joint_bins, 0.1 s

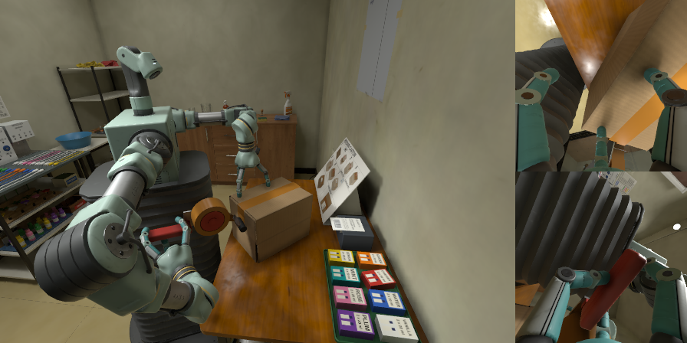R joints 51 97 -117 119 -52 99 2, 44 -289 199, -37 93 8, 6 -6 100, 67, tips 0 6 131, 37 41 146, -52 36 147. L joints 89 2 -85 110 -129 115 57, 356 -79 206, 1 -3 -100, 98 -21 1, 135, tips 0 76 147, 65 -37 147, -66 -37 147. Torso joints 349. Base. Camera 182 -881 662, 23 87 -44, 96 -27 -3

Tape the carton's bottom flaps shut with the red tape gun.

131 133 126 120 118 144 120 93 128 128 128 128 128 128 128 128 128 129 128 129 128 129 129 128 216 128 128 128 128 128 128 128 128 128 128 128 128 128
